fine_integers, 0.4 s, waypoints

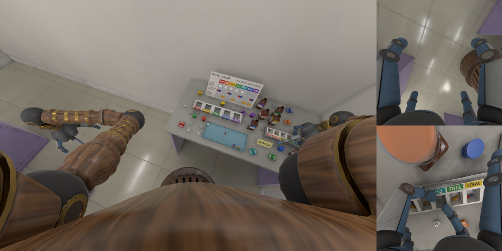R 333 -760 28, -1 1 -100, 99 12 -1, 23, tips 0 -21 162, 143 0 160, 0 22 163, -145 0 159. L 437 650 72, 0 0 -100, 69 -73 0, 195, tips 0 110 179, 110 0 179, 0 -110 179, -110 0 179. Camera 97 -7 839, 44 -3 -90, -8 -100 0
33332,-76034,2770,-20829,-23412,-3,2331,0,-2137,16249,14281,3,16047,-24,2154,16311,-14475,12,15877,43686,65049,7177,-29153,-11605,-44,19540,0,10970,17886,10980,1,17880,0,-10981,17880,-10983,0,17879

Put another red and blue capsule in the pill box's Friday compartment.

34371,-70898,8897,-20827,-23409,-5,2838,0,-2437,16349,14616,3,15733,-24,2456,16311,-14644,12,15706,43682,65064,7167,-29157,-11603,-44,19540,0,10970,17886,10980,1,17880,0,-10981,17880,-10983,0,17879
